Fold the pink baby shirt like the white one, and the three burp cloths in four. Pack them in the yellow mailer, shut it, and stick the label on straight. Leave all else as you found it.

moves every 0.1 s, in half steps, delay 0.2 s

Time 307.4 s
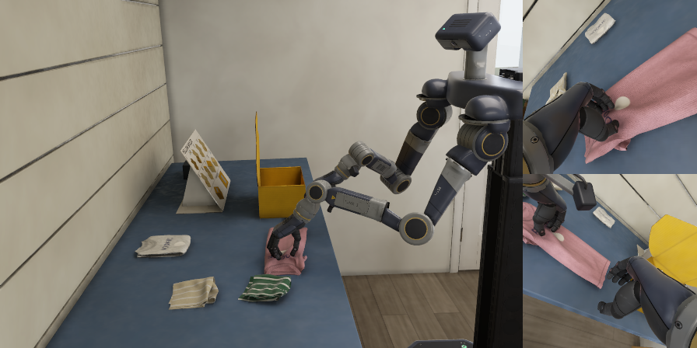C516 R548657666486599501401486509050t515515625i521579626m504580626r487580621l472582610e627649714 L515675617504600500599496491025t515469622i521432624m504426625r488430622l473428609e606642576

L504498501t500504501i500499501m500501500r499500500l500501500
L506498500t500505501i500497501m500501500r500498500l500498500
L508498499t500514501i500489501m500493500r500489500l500488500
L510498499t500506501i500496500m500499500r500496500l500495500
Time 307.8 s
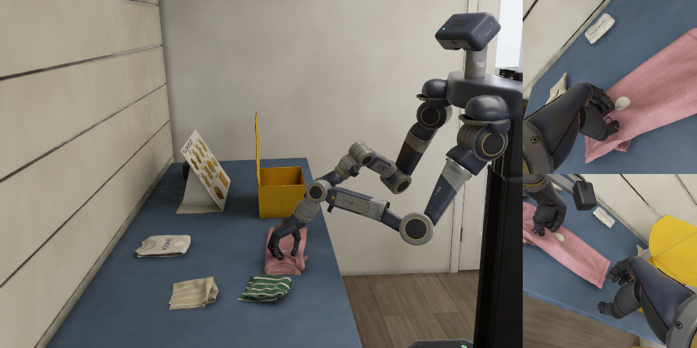C516 R548657666486599501401486509050t515515625i521579626m504580626r487580621l472582610e627649714 L516675617504600500599496491028t515473624i521431625m504427625r487431622l472430609e606642576

L508500499t500511500i500491500m500493500r500490500l500491500
L508500499t500503500i500499500m500501500r500499500l500499500
L508500499499500503500t500513500i500491500m500492500r500491500l500491500
L508500499t500507500i500498500m500498500r500499500l500495500
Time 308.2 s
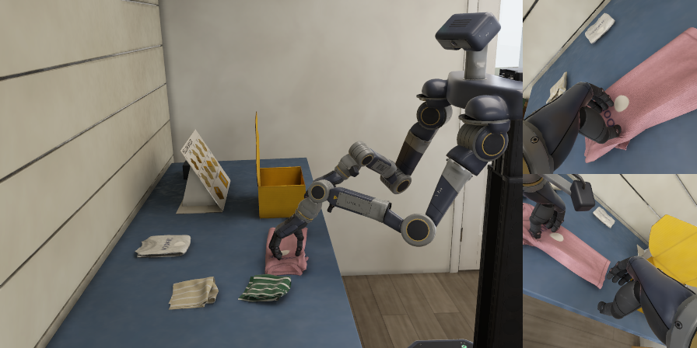C516 R548657666486599501401486509050t515515625i521579626m504580626r487580621l472582610e627649714 L517675617504600500599496491044t515482624i521423625m504422625r488422622l472420610e607643576

L508498499t500515500i500490500m500489501r500491500l500492499
L508500499t500508500i500496500m500495501r500499500l501497500
L508500499t500516499i500487499m500486500r500491499l501495499
L508500499t500510499i500495500m500492500r500498499l500499500
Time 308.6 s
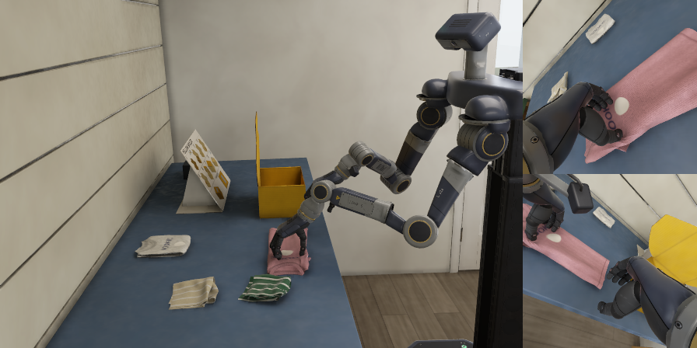C516 R548657666486599501401486509050t515515625i521579626m504580626r487580621l472582610e627649714 L519675617503600500600497491060t515491624i521416626m504416626r488416622l472411609e609644576

L508500499t500517498i500491500m501484499r500490500l500494498
L508498499i500498500m500494499r500494500l500496499
L508498499t500513498i500495500m500496500r500491500l500493497
L508498499501500502500t500502500m500501500
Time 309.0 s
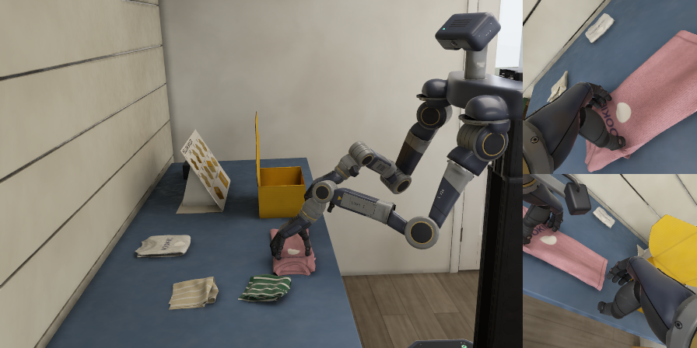C516 R548657666486599501401486509050t515515625i521579626m504580626r487580621l472582610e627649714 L520675617503600500600497491087t515507623i521407625m504402625r488408622l473407608e610645576

Lt500495501
Lt500491502m500501500
L502494499
L502488499
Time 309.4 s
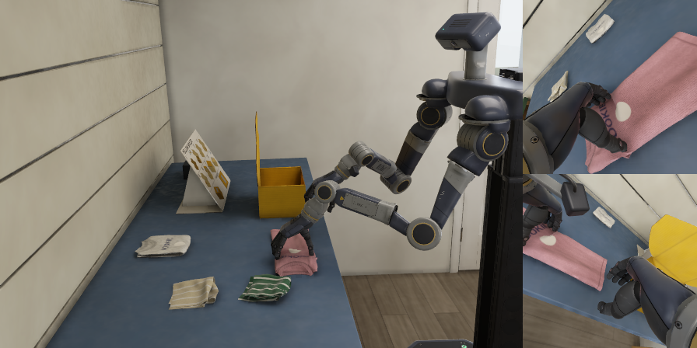C516 R548657666486599501401486509050t515515625i521579626m504580626r487580621l472582610e627649714 L521675617502600500600498491088t515506624i521404625m504403625r488403622l472402606e611645576

L502484499
L502482499
L505466490501504502500
L511446475501512504500
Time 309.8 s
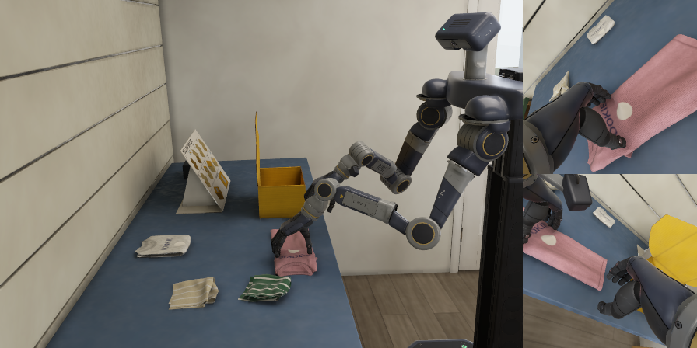C516 R548657666486599501401486509050t515515625i521579626m504580626r487580621l472582610e627649714 L521673616502600500600498491084t515503624i521404625m504403625r488403622l472402606e611645576

R502498499 L515440459501516504500
L518446449501516504500e508496468
L521454444501516504500
L522460440501516504500
